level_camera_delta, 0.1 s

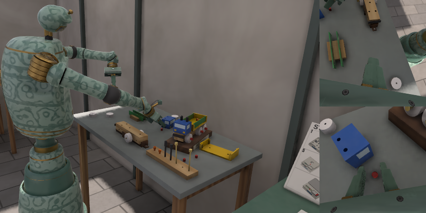R 39 615 1554, 59 71 38, 54 0 -84, 30. L -288 432 1771, 16 77 -62, -97 1 -25, 0. Base. Camera 658, 1 31 95, 100 -4 0

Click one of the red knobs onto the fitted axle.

R499516500500500500500 L500500500500500500500 B500500500
